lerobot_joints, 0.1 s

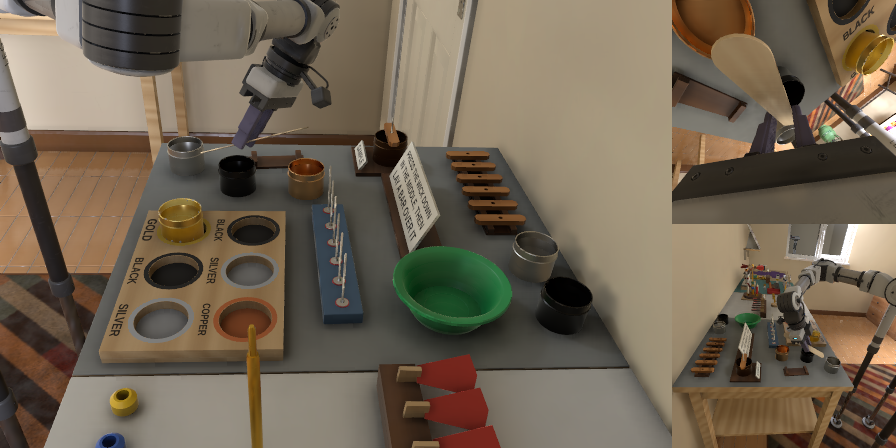R joints 53 92 -101 118 -71 99 -88, 560 6 83, -48 -13 -87, -38 -86 34, 23. Torso joints 660. Base. Camera 647 -869 529, 6 82 -57, 100 -5 5
{"j1.pos": 53.5, "j2.pos": 92.1, "j3.pos": -101.2, "j4.pos": 117.8, "j5.pos": -71.1, "j6.pos": 98.8, "j7.pos": -88.4, "grip.pos": 21, "t1.pos": 659.9, "forward.pos": 0.0, "left.pos": 0.0, "turn_left.pos": 0.0}

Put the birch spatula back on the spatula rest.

{"j1.pos": 49.8, "j2.pos": 89.9, "j3.pos": -102.3, "j4.pos": 112.4, "j5.pos": -68.5, "j6.pos": 99.1, "j7.pos": -97.9, "grip.pos": 0, "t1.pos": 660.6, "forward.pos": 0.0, "left.pos": -0.2, "turn_left.pos": 0.0}
